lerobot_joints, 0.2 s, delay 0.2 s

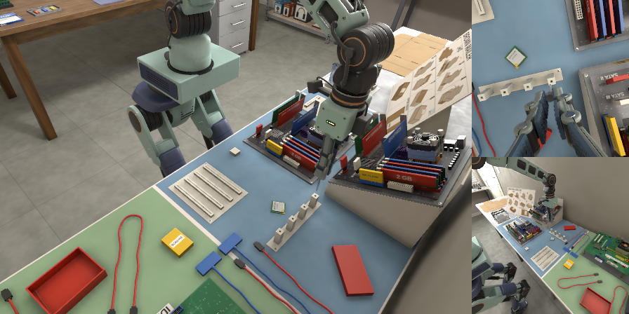R joints 13 38 5 80 -3 62 -10, 594 -101 140, 0 0 -100, -3 100 0, 10. Torso joints 313. Base. Camera 771 -612 630, -47 55 -69, 73 68 5
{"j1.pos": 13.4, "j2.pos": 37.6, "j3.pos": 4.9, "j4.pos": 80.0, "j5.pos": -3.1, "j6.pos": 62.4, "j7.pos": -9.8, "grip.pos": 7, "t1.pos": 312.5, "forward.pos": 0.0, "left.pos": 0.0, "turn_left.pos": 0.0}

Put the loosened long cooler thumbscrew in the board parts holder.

{"j1.pos": 13.2, "j2.pos": 38.0, "j3.pos": 4.4, "j4.pos": 81.2, "j5.pos": -3.0, "j6.pos": 60.5, "j7.pos": -8.3, "grip.pos": 0, "t1.pos": 312.6, "forward.pos": 0.0, "left.pos": 0.2, "turn_left.pos": 0.0}
